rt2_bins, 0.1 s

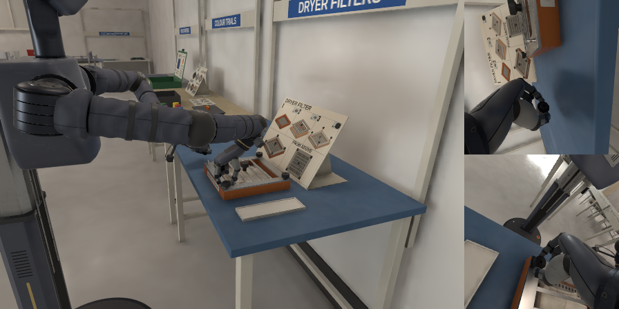R 521 -34 920, 0 0 -100, -100 8 0, 12, tips 15 28 124, 15 65 125, 7 45 63, -10 43 56, -22 42 51. L 520 337 901, 39 69 -61, -88 48 -1, 13, tips 15 -28 124, 16 -67 125, 6 -45 62, -10 -43 55, -22 -42 51. Base. Camera 265 -953 1388, 27 90 -36, 96 -29 0

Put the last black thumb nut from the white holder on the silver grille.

0 128 128 128 128 128 128 255 128 128 128 128 128 128 128 128 128 128 128 128 128 128 128 128 128 126 145 119 123 255 128 127 127 128 129 128 128 128 128 128 128 128 128 128 128 128 128 128
